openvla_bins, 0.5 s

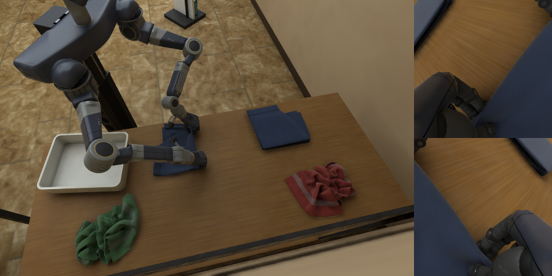R -52 132 1151, -7 54 84, 87 -38 32, 5, tips 18 35 124, 22 55 126, 5 54 126, -14 50 123, -27 49 109. L -89 -36 1250, -9 49 87, -98 -20 1, 3, tips 18 -39 122, 21 -59 126, 4 -55 126, -13 -51 122, -28 -52 109. Base. Camera 1079, -1 -50 -86

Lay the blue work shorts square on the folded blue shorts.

126 123 118 128 129 127 0 128 129 127 128 126 128 128 127 128 128 128 128 128 128 128 126 123 118 128 130 126 0 128 127 127 128 129 127 128 129 127 129 129 128 128 130 128 128 128 128
